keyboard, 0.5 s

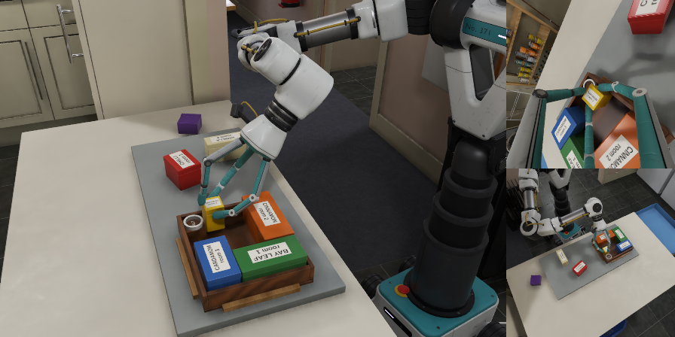R -91 555 712, -62 75 -22, 71 66 25, 32, tips 0 -18 197, 23 10 199, -23 9 199. Base. Camera 645, -1 55 83, 100 1 0

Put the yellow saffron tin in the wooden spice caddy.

> f8 x15
